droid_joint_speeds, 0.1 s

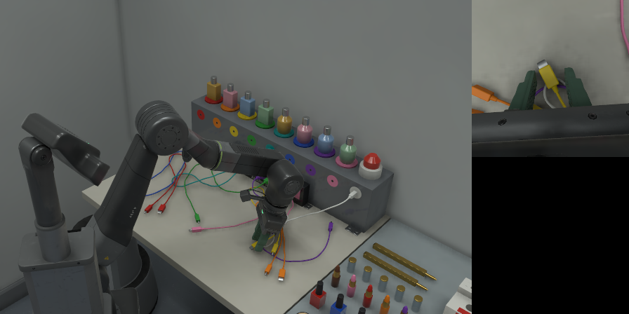R joints 75 39 74 6 83 -163, 139 -477 20, 2 29 -96, 100 -7 0, 36. Torso joints 333. Base. Camera -969 -167 1068, 81 -18 -55, -20 -98 2

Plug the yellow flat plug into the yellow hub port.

[0.00, 0.00, 0.00, 0.00, 0.00, 0.00, 1.00, 0.000, 0.000, 0.000, 0.00]
